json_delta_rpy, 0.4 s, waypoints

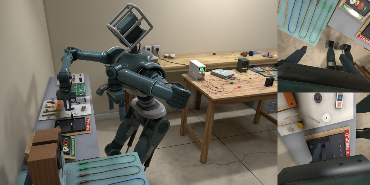R 431 -122 96, 1 -1 -100, -97 26 -1, 12. L 283 289 232, 0 0 -100, 0 -100 0, 110. Base. Camera 647 1144 755, -45 -79 -41, -87 49 0

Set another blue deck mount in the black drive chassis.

{"right": {"position": {"x": -1.1, "y": 98.4, "z": -17.7}, "rotation": {"roll": 0.4, "pitch": -0.1, "yaw": 0.1}, "grip": 0.09}, "left": {"position": {"x": 0.4, "y": -0.3, "z": 0.5}, "rotation": {"roll": -0.1, "pitch": 0.0, "yaw": 0.0}}, "base": {"forward": -0.1, "left": 0.1, "turn_left": 0.0}}
